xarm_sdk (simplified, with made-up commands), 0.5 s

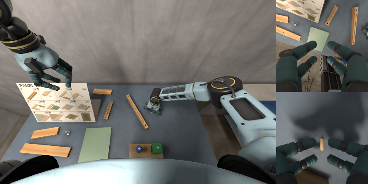R 441 -110 12, 0 0 -100, -42 -91 0, 18, tips 19 -17 109, 19 17 109, -19 17 109, -19 -17 109. L 357 273 450, 0 0 -100, 35 -94 0, 20, tips 19 18 131, 19 -18 131, -19 -18 131, -19 18 131. Base. Head 0 55. Camera 126 1 721, 57 0 -82, 0 -100 0
right.set_servo_cartesian([441.4, -110.4, 11.6, 179.8, 0.0, -25.0])
right.set_gripper_position(137)
right.move_thumb(18.7, -17.0, 108.9)
right.move_index(18.6, 17.1, 108.9)
right.move_middle(-18.6, 16.9, 108.8)
right.move_ring(-18.6, -16.9, 108.8)
left.set_servo_cartesian([357.4, 272.7, 450.4, 179.8, 0.0, 20.2])
left.set_gripper_position(151)
left.move_thumb(18.5, 18.2, 131.3)
left.move_index(18.6, -17.8, 130.8)
left.move_middle(-18.6, -18.2, 130.8)
left.move_ring(-18.6, 18.3, 130.8)
base.move(0.0, 0.0, 0.0)
head.move(-0.1, 55.1)

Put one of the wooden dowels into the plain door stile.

right.set_servo_cartesian([441.3, -111.0, -4.6, 179.8, -0.1, -24.8])
right.set_gripper_position(134)
right.move_thumb(18.7, -17.2, 108.9)
right.move_index(18.6, 17.1, 109.0)
right.move_middle(-18.6, 17.2, 108.8)
left.set_servo_cartesian([357.4, 272.7, 450.3, 179.8, 0.0, 20.2])
left.move_thumb(18.5, 18.6, 131.3)
left.move_index(18.6, -17.7, 130.8)
left.move_middle(-18.6, -18.9, 130.9)
left.move_ring(-18.6, 18.9, 130.9)
head.move(0.1, 55.1)
